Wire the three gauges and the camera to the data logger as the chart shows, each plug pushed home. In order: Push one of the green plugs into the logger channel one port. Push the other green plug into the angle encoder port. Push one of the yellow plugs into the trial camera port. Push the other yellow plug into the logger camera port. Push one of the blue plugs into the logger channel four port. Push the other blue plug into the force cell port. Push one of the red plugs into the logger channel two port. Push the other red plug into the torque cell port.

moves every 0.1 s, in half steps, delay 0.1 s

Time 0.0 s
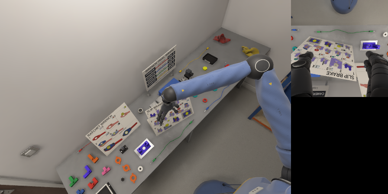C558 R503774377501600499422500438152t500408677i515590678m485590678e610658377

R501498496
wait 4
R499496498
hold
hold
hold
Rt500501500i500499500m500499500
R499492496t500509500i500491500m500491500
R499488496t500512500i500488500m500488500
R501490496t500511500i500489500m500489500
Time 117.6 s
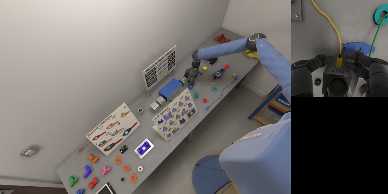C558 R575849507500600499432500426024t500477659i515522660m485524660e659701465

R532420481500516500500e546450505
R556418483500540500500
R581426489500560500500m500499500
R598442496498572500500
R609456503498574500500e607496492
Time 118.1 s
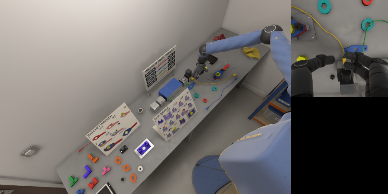C558 R588830503500600501415500447023t500477659i515522660m485522660e677691466

R615472508498570500500e606502488
R617484511498564500500e601506484
R618490513498558500500e596508479
R618492515498558500500e594510478
R618494515500558500500e587512472
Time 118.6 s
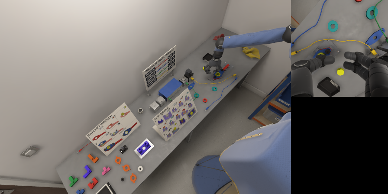C558 R623823507499600500401499515022t500477659i515522660m485522660e713691460

R616492515500556498500
R616494515500556498500
R618504515500558500500
R611512518500556500500e566514469
R601532517500550500500e547520477
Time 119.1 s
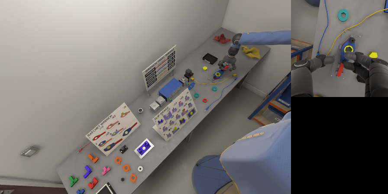C558 R652823511499600500421500561022t500477659i515522660m485522660e733693452

R588550518500544500500e531530485
R576562519500536498500
R560568515500528498500
R543556511502522500500
R528536505502514500500
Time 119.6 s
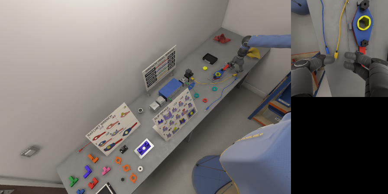C558 R675838517500600499450501587022t500477659i515522660m485522660e741699447

R514516501502506500500
hold
R499498496
hold
hold
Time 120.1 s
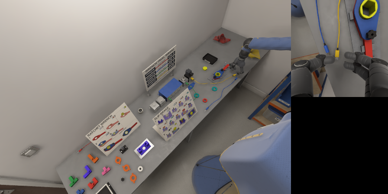C558 R680844518499600499456500590022t500477659i515522660m485522660e742702447

hold
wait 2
R501508494500502498500
R502522492
R502540490500504498500
R505548489502506499500e486524505
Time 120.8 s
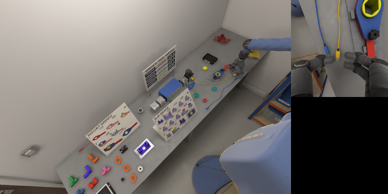C558 R680848517500600500457501591022t500477659i515522660m485522660e741705447

R504544491e484520506
R501532494
R499524496
R499518498
R497506503
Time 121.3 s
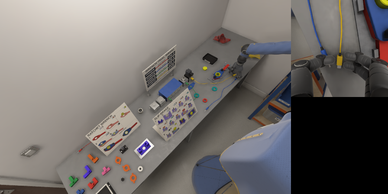C558 R681859516501600500460500591022t500477659i515522660m485522660e739709448

R496504509
R494504515
R494504515t500500501
R496510507
R500514498
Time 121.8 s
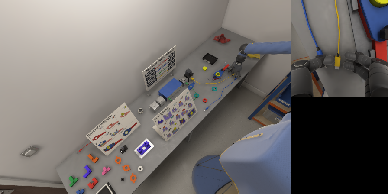C558 R679859520501600499460501592022t500477658i515522660m485522660e734710450

R503514495
Rt500499502
hold
Rt500497503
Rt500496503
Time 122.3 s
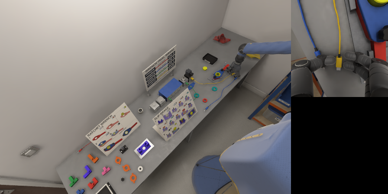C558 R678860520502600498460502592019t500480657i515522660m485522660e733711451

hold
Rt500495503
hold
R506508493t500494503
R506502493
R503496495t500495502
R500490502t500498501
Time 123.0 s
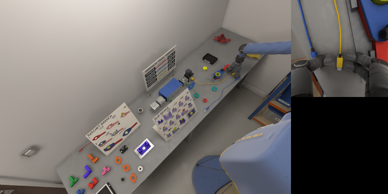C558 R679860520501600499460501592024t500475660i515521660m485522660e734711450

R496492507t500500499
R494496507t500502499
R495498505t500503499
R498502501t500502499
R499506496
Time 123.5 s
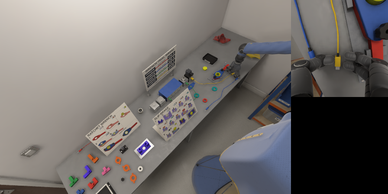C558 R678860522501600500460500591023t500476659i515521660m485522660e733711450

R500506494
hold
Ri500501501
hold
Ri500502501
Ri500502502
hold
Rt500500501
Rt500504501i500498502m500496500
R497500495t500505500i500497501m500495500
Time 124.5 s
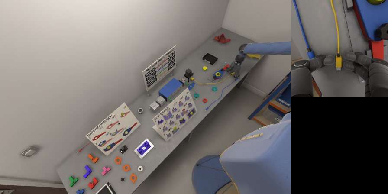C558 R678861522500600501460499591021t500477658i515521659m485522660e734711450

R495498495i500496501m500495500
Rt500504500i500495500m500495500
R497500497i500495500m500495500
Rt500498500i500496500m500500499
Ri500495500m500501500
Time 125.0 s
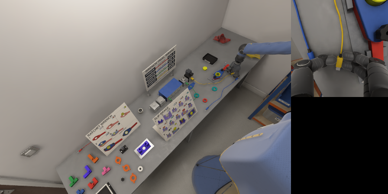C558 R678861522500600501460500591011t500482659i515515660m485516661e733711450

Rt500505497i500496498m500495497
Rt500513493i500492495m500488495
Rt500519489i500488492m500484492
Rt500517490i500487493
R501500496
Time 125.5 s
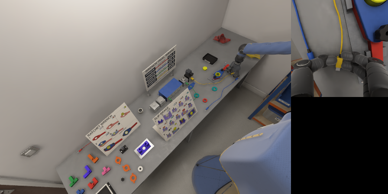C558 R677861522500600501460499591008t500483657i515513658m485515659e733711450

Rm500484492
R501494496t500517490i500487494
R501488496
R499478498e490492508
R499472498
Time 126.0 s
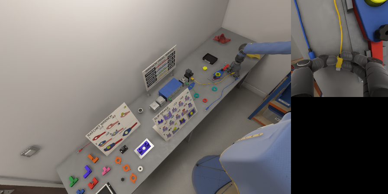C558 R678860522501600500460500591007t500484658i515512659m485515660e734711450

R499470496
R499470496
R499482498
hold
hold
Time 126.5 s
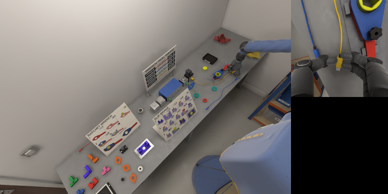C558 R678854522501600501459500591007t500484658i515512659m485515660e736707450

R499496498
R499494496
R494486492
R484474488500498500500
R472454479500494500500
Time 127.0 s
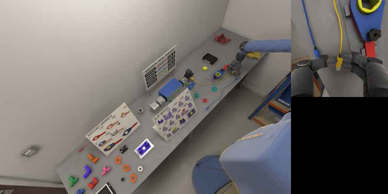C558 R677853521501600500459500591007t500484658i515512659m485515660e736707450

R460436471500490500500
R449424465500488500500e499466504
R439420462498484500500
R432422460498478500500
R424428458498472500500
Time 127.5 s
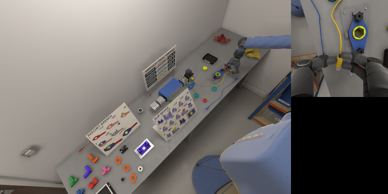C558 R664834513500600501448499586007t500484658i515512659m485515660e738699449

R416434456498466500500
R408440454498462500500e457474522
R403444453498458500500e450472527
R402442455498456500500e449476524
R403448453498456500500e442474525
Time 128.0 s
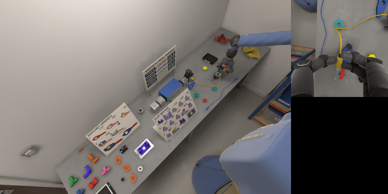C558 R640818501500600501422500562007t500484658i515512659m485515660e730691453

R401454452498454500500
R400464456500452500500
R398478454500450500500
R398488456498450500500e416490524
R397498458498448500500e410494523
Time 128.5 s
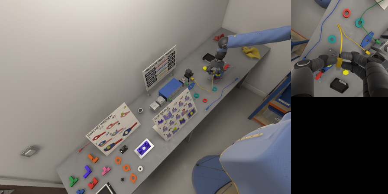C558 R612809489500600501402500521007t500484658i515512659m485515660e712685460

R397508458500446500500e406498520
R401514459500448500500
R401518459500446500500
R403522461500448502500
R403528467500452502500e408516506
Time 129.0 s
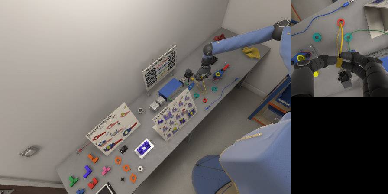C558 R584813478501600500405501469007t500484658i515511659m485515660e685685465

R405536474500454500500e402516502
R410546480502458500500e402524498
R416552483501464502500
R427558488500470502500
R440568491500474500500
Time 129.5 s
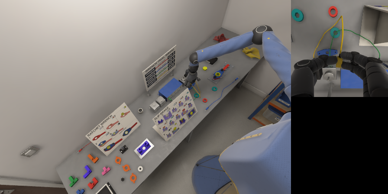C558 R559826473500600499425500434007t500484658i515511659m485515660e658689466

R457564498502482500500
R471564501501490502500e457540491
R485562502
R493556502
R498544501
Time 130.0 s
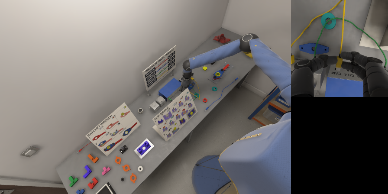C558 R550844473500600499433499425007t500484658i515511659m485515660e643701463

R498530501
R500514500502500500500
hold
R499496498
hold
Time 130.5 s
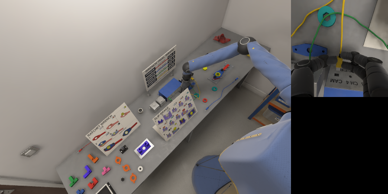C558 R549851474500600500433500425007t500484658i515511659m485515660e641706462

hold
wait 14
R495496503
R489496510500502498500
R487496511
R489496510
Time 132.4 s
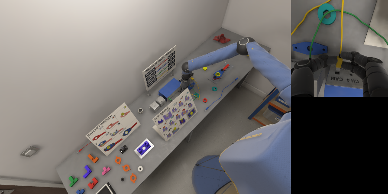C558 R548850475500600500433500426007t500484658i515511659m485515660e640706462

R495496505
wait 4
R499498498
hold
hold
hold
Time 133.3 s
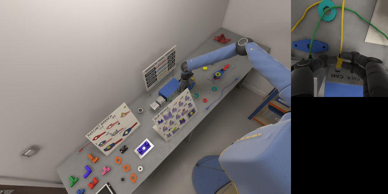C558 R547850477501600500433500426007t500484658i515511659m485515660e638707462

hold
R498498501498500500500
R495500503
R493502502499502498500
R493500502
R493498504500500500500
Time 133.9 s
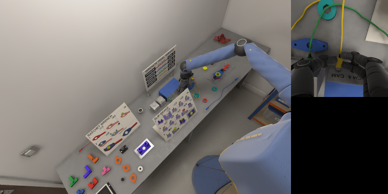C558 R546851478502600498432500427007t500484658i515511659m485515660e636707461

R492496506
hold
hold
hold
R492496506502500500500
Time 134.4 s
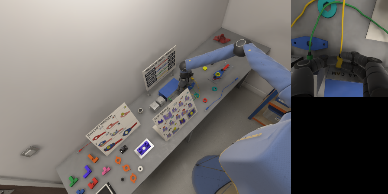C558 R545851479501600498432500426007t500484658i515511659m485515660e635708461

R489496510
R487496511501500502500
R486496513
R489496512502500500500
R487496511
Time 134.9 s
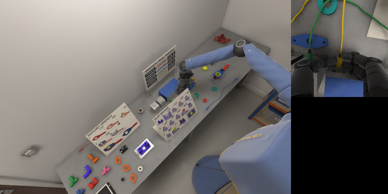C558 R544851480501600499433500426007t500484658i515511659m485515660e634708460

R487496511
hold
hold
R489496512505498503500
R489496512509496506500
hold
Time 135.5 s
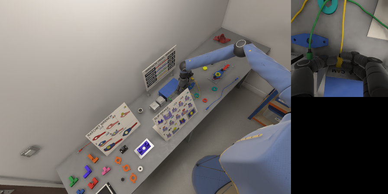C558 R544851480499600501434500425007t500484658i515512658m485515660e635708461

R487494511501500502500
hold
hold
R493494504e494496499
R496494499e498492500
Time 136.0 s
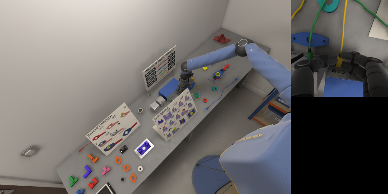C558 R544851480497600503434500424007t500484658i515512658m485515660e637708461

R499496498e498498500
R501494496
hold
hold
hold
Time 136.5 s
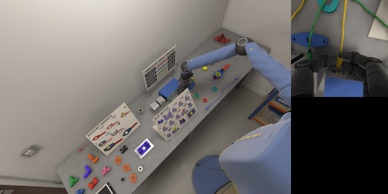C558 R544851480497600503434500425007t500484658i515511658m485515660e638706462

Rt500516490i500489495m500485492
Rt500507495i500497498m500494496
Rt500497500i500507501m500503499
Rt500494500i500510502m500507500
Rt500493501i500511502m500507500
Rt500494500i500507501m500506500
Rt500498500i500502500m500502500
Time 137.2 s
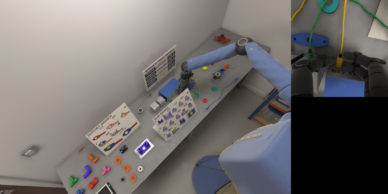C558 R544851480497600503434500425021t500478659i515521660m485521660e638706462

hold
Ri500499500m500499500
hold
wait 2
R501484496
R504466493
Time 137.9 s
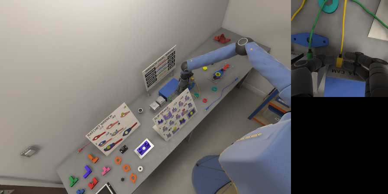C558 R544850480497600503434500425023t500477659i515522660m485522660e638706462

R506438491497500497500
R515420489495496495500
R541412485495484495500
R572418477497472495500e563434514
R592428470499462498500e581432512
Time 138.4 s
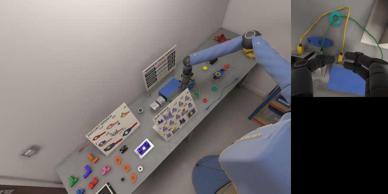C558 R551832477499600501441500419022t500477659i515522660m485522660e645695464

R596442456499454498500e584440509
R595462435499442498500e581454504
R584478418499432498500e570464501
R579494406499428498500e554478499
R574498401499426498500e550480498
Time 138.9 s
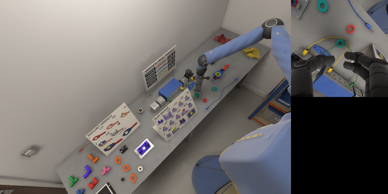C558 R576821461499600501490501400022t500477659i515522660m485522660e668679466

R575510399499428498500e556518500
R569522404499430498500e555540502
R559542414499438498500
R549564421499448498500
R533574436499462498500
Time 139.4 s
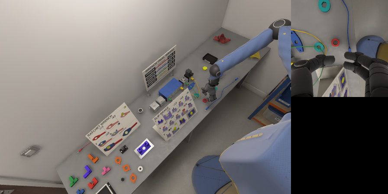C558 R595829436499600501552501415022t500477659i515522660m485522660e681682466

R518572453500474500500
R512556468500484500500e506556500
R507532479500492500500e517556496
R505512489500496500500e523538498
Re513512499
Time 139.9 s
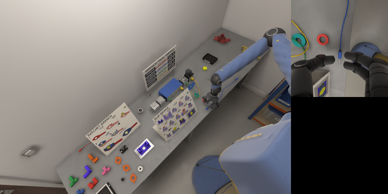C558 R600844427500600500568500426022t500477659i515522660m485522660e682699466

hold
hold
hold
hold
hold
R499512498
